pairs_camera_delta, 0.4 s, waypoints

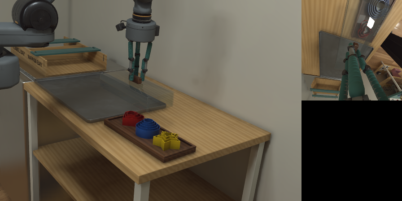R -50 -88 1352, -10 90 43, 14 44 -89, 28. Camera 1397, 8 -94 -34

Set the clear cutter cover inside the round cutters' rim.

position x=+54 y=+59 z=-141 rotation rx=-0.8 ry=-1.1 rz=+1.2 grip=-9
